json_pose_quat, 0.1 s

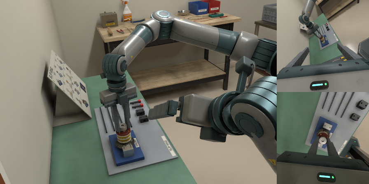R 660 -334 119, 0 0 -100, -99 -12 0, 33. L 615 23 348, 2 -83 -56, -88 25 -40, 128. Base. Camera 863 439 685, -30 -83 -47, -92 38 -8
{"right": {"position": [0.660, -0.334, 0.119], "rotation": [0.001, -0.750, 0.662, -0.002], "gripper": 0.033}, "left": {"position": [0.615, 0.023, 0.348], "rotation": [0.233, 0.460, -0.755, 0.404], "gripper": 0.128}, "base": [0.000, 0.000, 0.000]}

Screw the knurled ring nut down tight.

{"right": {"position": [0.659, -0.334, 0.118], "rotation": [0.000, -0.526, 0.851, -0.002], "gripper": 0.023}}
